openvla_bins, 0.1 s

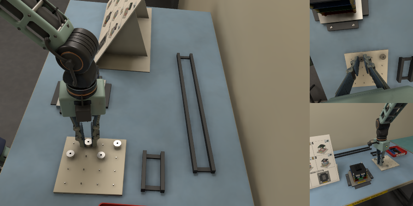R -173 92 773, -9 68 72, 98 -5 18, 17. Base. Camera 675, 9 -68 -73

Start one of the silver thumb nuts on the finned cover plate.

129 123 123 128 128 128 18 128 128 128
